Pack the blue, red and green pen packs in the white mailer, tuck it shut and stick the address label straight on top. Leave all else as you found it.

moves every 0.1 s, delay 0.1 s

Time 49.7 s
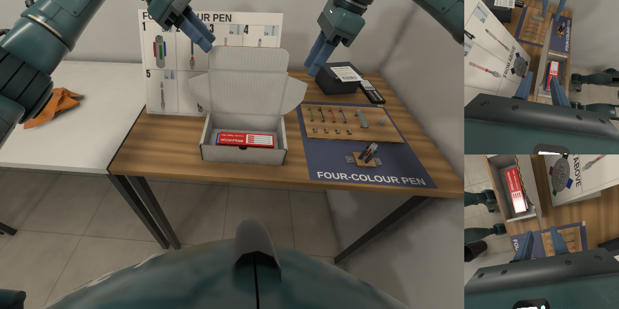C549 R548564368472596502508501600034e590530300 L491549373571571494492500400036e424540313

R496517500 L516515498
R497515500500500500497 L514514499500499500497
R498508500 L508509499
R499502500500500500497 L503503499500500500497
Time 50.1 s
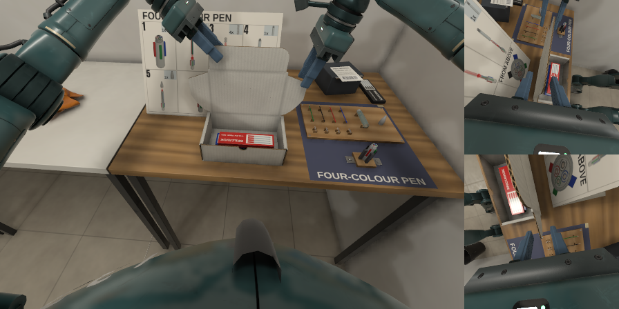C549 R546571369473596503508500600032e591534300 L497555373571571494492500400033e426543313

hold
R500500500500500500497 L500499500500500500497
hold
R500500500500500501497 L500500500500500500497
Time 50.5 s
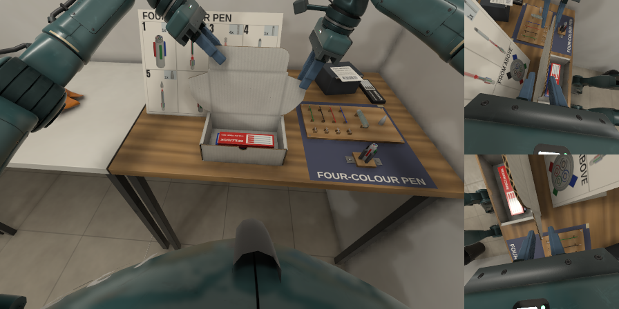C549 R546572369473596503509500600026e591534300 L498556373571571494493500400027e426544313

hold
R500500500500500500497 L500500500500500500497
hold
R500500500500500500497 L500500500500500500497
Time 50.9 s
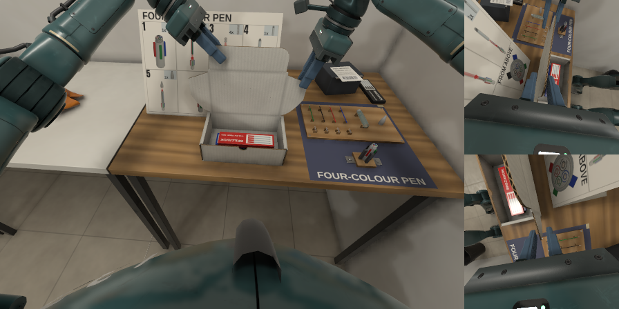C549 R546572369472596503509500600020e591534300 L498556373571571494493500400021e426544313

hold
R500500500500500500497 L500500500500500500497
hold
R500500500500500500497 L500500500500500500497
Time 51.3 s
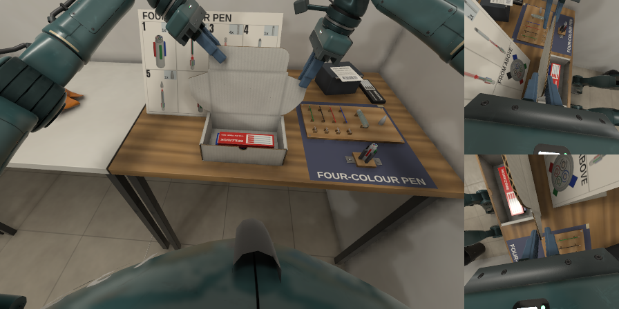C549 R546572369472596503509500600014e591534300 L498556373571571494493500400015e426544313

hold
R500500500500500500497 L500500500500500500497
hold
R500500500500500500497 L500500500500500500497
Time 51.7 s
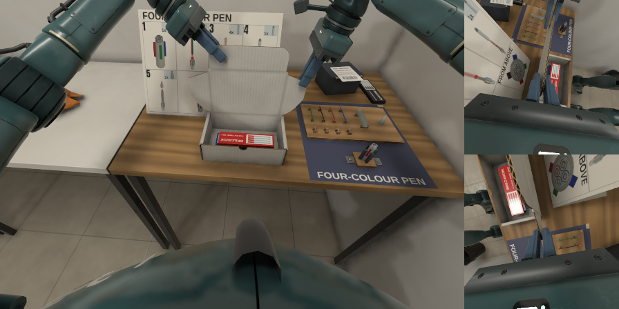C549 R546572369473596503509500600006e591534300 L498556373571571494493500400009e426544313

hold
L499500500502500500500
L499501499509500500500
L499501497517500499497e474510491
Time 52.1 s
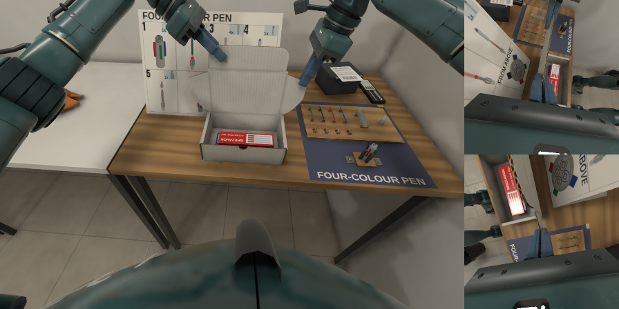C549 R546572369473596503508500600002e591534300 L498556372571571495492501400003e426544313

L499502496525500499500
L499503495530500498500
L499505495532500498507
L499505496532500498500
